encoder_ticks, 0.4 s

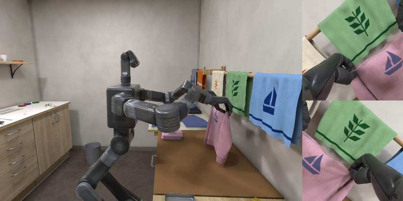R joints 88 46 -76 110 -144 62 -118, 591 -144 1137, 49 9 -87, 85 15 50, 0, tips 14 49 120, 22 58 125, 4 58 126, -13 52 122, -28 54 109. L joints 74 35 -58 109 29 -74 54, 590 101 1138, 49 -9 -87, -86 15 -50, 0, tips 16 -44 122, 21 -59 125, 4 -59 124, -12 -55 122, -28 -57 109. Torso joints 323. Base. Camera 238 -1155 1390, -6 98 -18, 100 6 -1
3044,2577,1186,3299,405,2759,704,0,14,49,120,22,58,125,4,58,126,-13,52,122,-28,54,109,2892,2448,1386,3284,2376,1209,2658,0,16,-44,122,21,-59,125,4,-59,124,-12,-55,122,-28,-57,109,323,0,0,2048

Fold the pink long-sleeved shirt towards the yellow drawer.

3044,2571,1186,3289,404,2756,701,0,20,76,103,20,35,115,5,45,120,-13,52,122,-27,54,109,2893,2446,1386,3275,2376,1215,2654,0,16,-49,120,21,-53,123,4,-58,124,-13,-55,122,-28,-58,109,323,-2,0,2048
